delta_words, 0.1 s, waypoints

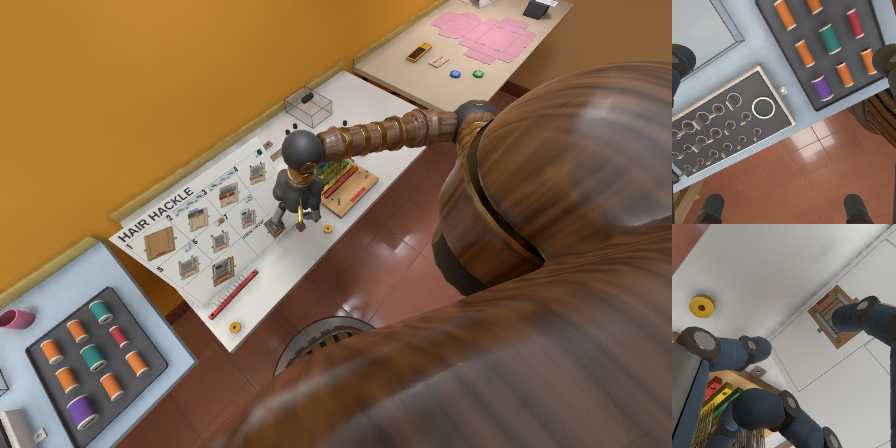R -115 646 410, -17 97 15, -75 -23 62, 0, tips 0 -30 179, 70 0 179, 0 -26 114, -70 0 179. L -726 431 -99, 0 100 0, 44 0 90, 195, tips 0 110 179, 110 0 179, 0 -110 179, -110 0 179. Base. Camera 766, 0 88 48, 100 0 0

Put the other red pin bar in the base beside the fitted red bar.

R left 45 near 62 tipnear 1 tipright 1i500500500m500500500r500500500 L up 1 tipaway 0 B500500500
